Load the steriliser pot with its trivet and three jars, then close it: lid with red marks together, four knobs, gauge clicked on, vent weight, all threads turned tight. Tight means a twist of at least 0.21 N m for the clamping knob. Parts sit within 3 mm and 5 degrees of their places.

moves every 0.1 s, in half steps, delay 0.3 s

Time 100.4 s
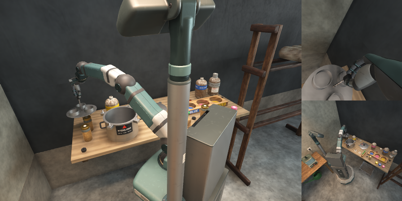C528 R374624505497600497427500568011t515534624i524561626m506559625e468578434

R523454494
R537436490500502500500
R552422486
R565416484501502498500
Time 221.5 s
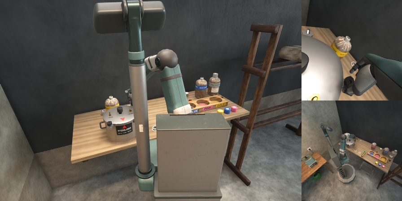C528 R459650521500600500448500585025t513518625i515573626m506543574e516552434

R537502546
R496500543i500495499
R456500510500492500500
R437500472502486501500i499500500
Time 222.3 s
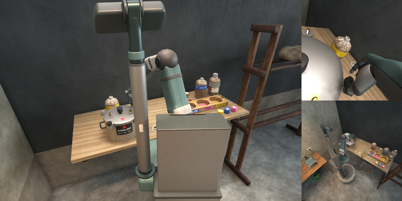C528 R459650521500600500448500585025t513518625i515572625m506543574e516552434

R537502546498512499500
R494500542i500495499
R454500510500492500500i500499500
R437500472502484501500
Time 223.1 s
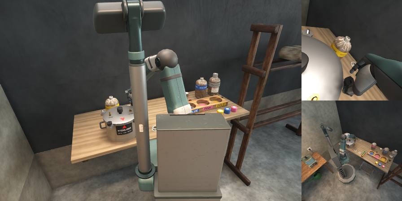C528 R459650521500600500448500585025t512518625i515573626m506543574e516552434

R537502546498512499500
R496500543i500495499
R456500508500492500500i500498499
R435500471500484500500i500499500
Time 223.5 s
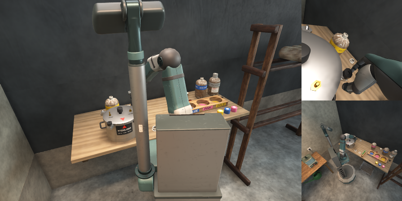C528 R467650521500600500453500588023t516521625i515574626m506543574e519551431

R464498452502488501500
R505500460t505506499
R548500493500508500500t501502499
R565500527498516499500
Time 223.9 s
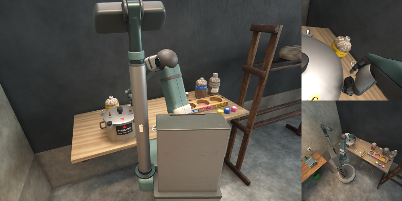C528 R458650521500600500448500585025t513518625i515572625m506543574e516552434

R537502544498512499500
R496500543i500495499
R454500510500492500500i500499499
R435500473500484500500
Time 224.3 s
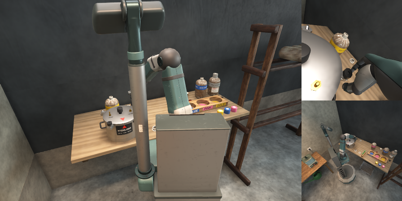C528 R467650521500600500453500588022t516522624i515574626m506543574e519551431

R464498452i500501500
R506500458t505507500
R548500491500508500500t502503500
R564498524500514500500t500501500
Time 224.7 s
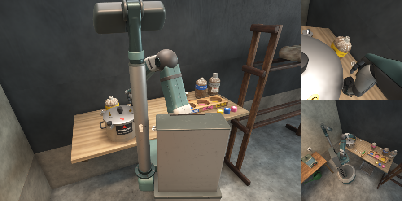C528 R458650521500600500448500585025t513517624i515572625m506543574e516552434

R526500526500508500500i499496500
R483500510500498500500i499494499
R475500501t500499500i500498500
R489500501500498500500
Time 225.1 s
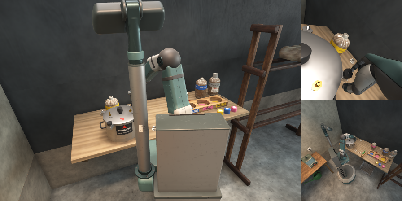C528 R467650520500600500452500588022t516522624i515575625m506543574e519550431

hold
R500500500
hold
hold
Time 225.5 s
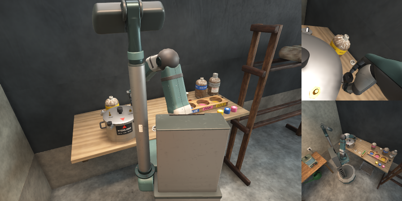C528 R463650521500600500451500587022t515521624i515572625m506543574e518551432

Rt500504500i500495500
hold
Rt500504500i500495500
Rt500504500i500495500
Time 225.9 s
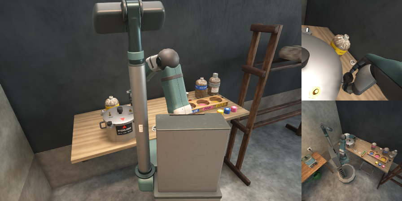C528 R463650521500600500451500587022t515521624i515572625m506543574e518551433

Ri500497500
Rt500501500
Rt500505499i501493498m500500499
Rt500510497i501488496m500500497
Rt501512497i502486496
Rt501512497m500500497
Rt501512497m500500497
Rm500500497
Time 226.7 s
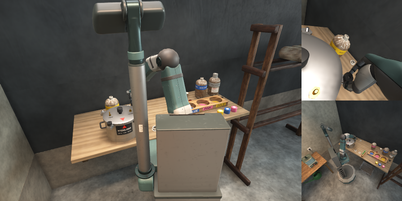C528 R463650521500600500451500587013t515526624i515566625m506543572e518551433

Rm500500497
hold
Rm500500497
hold
Rm500500497
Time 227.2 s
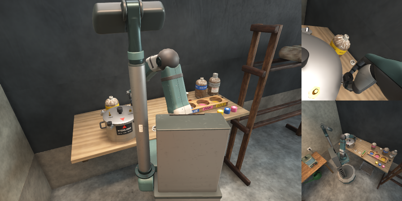C528 R463650521500600500451500587013t516527624i516566625m506543568e518551433

hold
hold
Rm500501499
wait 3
Rt501507498i501493498m500500501
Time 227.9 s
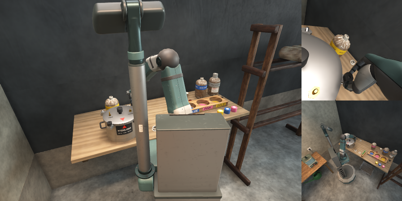C528 R463650521500600500451500587014t516527624i516566625m506544563e518551433

Rt500496500i500504500m500500502
Rt498495500i502505500m500500503
Rt492497500i507502500m500500503
Rt486502500i513497500
Rt485507500i515493500m500500502
Rt489509500i510492500
Rt499510500i502491499m500500502
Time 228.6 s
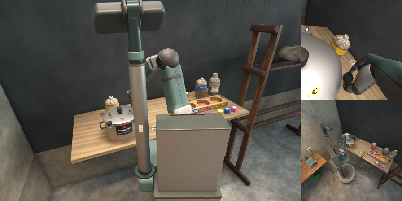C528 R463650521500600500451500587019t513523624i519570625m506544566e518551433

Rt507513499i494488497
Rt511514498i492486496
Rt512508500i493489497
Rt512507499m500500501
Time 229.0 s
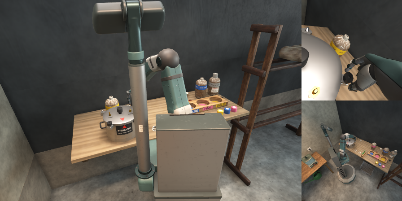C528 R463650521500600500451500587007t498531624i533561625m506544568e518551433

Rt512508498i492490496
Rt513508497i492490495
Rt513509497i491490495
Rt514511496i492489495
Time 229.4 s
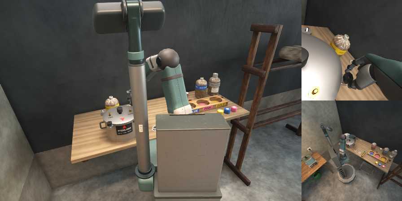C528 R463650521500600500451500587004t502533624i530560626m506544569e518551433

Rt514512496i493488495
Rt514513496i494487496
hold
Rt509499500i496502500
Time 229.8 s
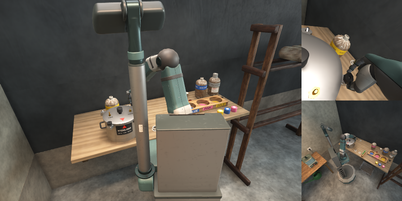C528 R463650521500600500450500587010t506529624i523564625m506544570e518551433

Rt507496500i499504500
Rt504496500i500504500
Rt496497500i504503500
Rt488501500i511499500
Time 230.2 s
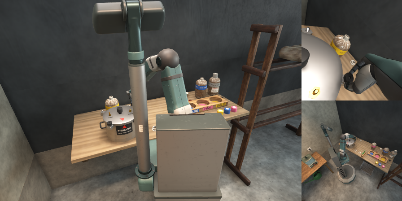C528 R463650521500600500450500587014t513526624i515566625m506544570e518551433

Rt483506500i516494500
Rt485508500i514492500
Rt493509500i506491499
Rt503512500i497489498
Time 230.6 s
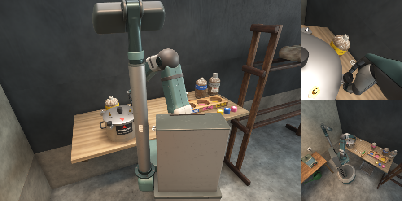C528 R463650521500600500451500587020t512523624i520570626m506544570e518551433

Rt510514498i492486496
Rt513509499i493489497
hold
Rt512508499i493490496
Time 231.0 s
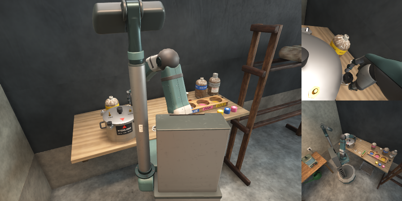C528 R463650521500600500451500587004t499533624i532560625m506544570e518551433

Rt513508498i492490496
Rt514508497i491490495
Rt515509497
Rt516511497i493489496
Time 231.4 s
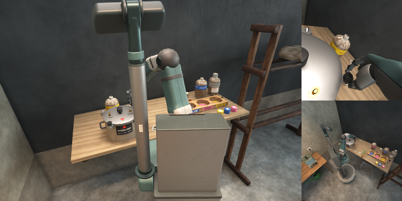C528 R463650521500600500451500587004t501533624i530560626m506544570e518551433

Rt517512497i494488496
Ri495488496
Rt512498500i495502500
Rt511496500i496504500
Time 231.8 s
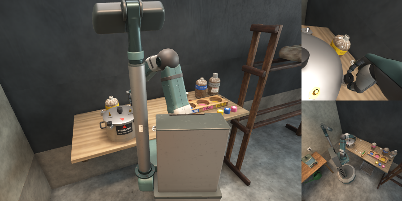C528 R462651521500600500450500587009t504529623i522564625m506544570e518551433

Rt508495500i497505500
Rt501497500i501503500
Rt492500500i509500500
Rt485504500i515496500
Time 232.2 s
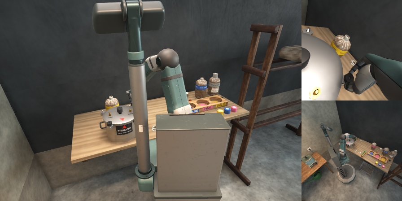C528 R462650521500600500450500587016t514525624i516568626m506544570e518551433

Rt483508500i516492500
Rt489509500i509492499
Rt499511499i500490498
Rt508514499i493487497
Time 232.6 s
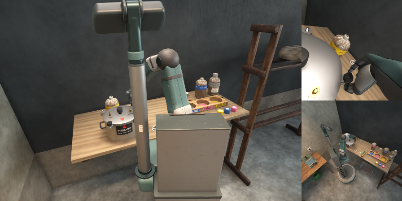C528 R463650521500600500451500587018t508523624i524569626m506544570e518551433

Rt511514498i491486496
Rt512508500i493489497
Rt513507499
Rt514507499i493489496
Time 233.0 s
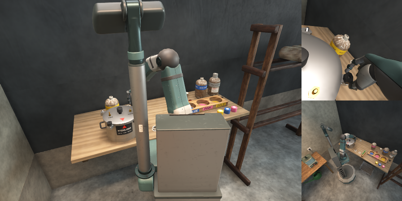C528 R463650521500600500451500587003t500534624i532560625m506544570e518551433

Rt515508498i492489495
Rt516508497i491490495
Rt518509497i492489495
R506498502t519510497i492489495
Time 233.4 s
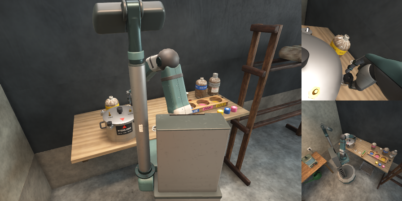C528 R463650521500600500450500587005t500533623i529561626m506544570e518551433

Rt519511498i494488496
Rt519511498
Rt516507499i499491497
Rt516498501i499499499
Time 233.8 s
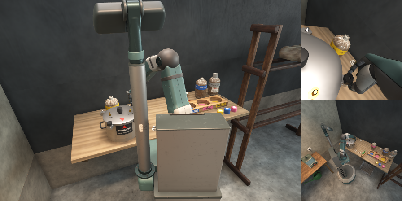C528 R462651521500600500450500587008t501531622i519564625m506544570e518551433

Rt516492502i498506500
hold
Rt508496500
Rt501498500i501501500
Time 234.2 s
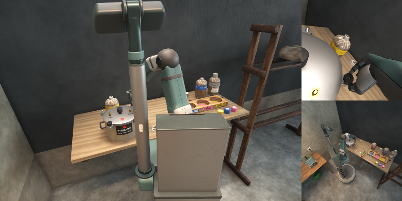C528 R462651521500600500450500587012t503528622i516566625m506544570e518551433

Rt499499500
Rt500501500i499500500
Rt499501500i499501500m500500502
Ri500501500m500499504
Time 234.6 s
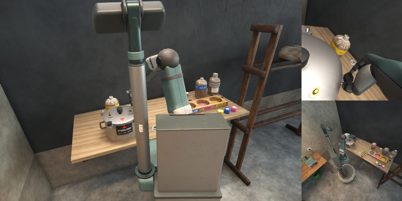C528 R463650521500600500451500587021t516522624i516570625m506544570e518551432

hold
R500496500t499496500i500504500m500500502
R500486500m500500501
R498470499
R497450497
R494432486500496500500
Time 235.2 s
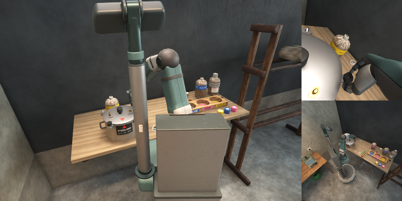C528 R463650521500600500451500587021t516522624i515572625m506543574e518551432

R483420464500492500500
R471420442500488500500
R461428426500484500500
R455440418498480499500
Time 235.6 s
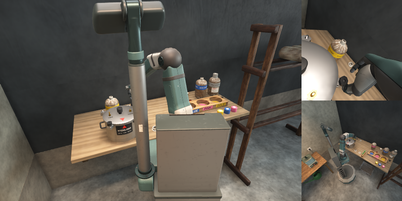C528 R462640520500600500450500586026t515519624i515575625m506543574e520549428

R452452412498478499500
R448468404498478499500
R445488399498476499500
R444508399500474500500
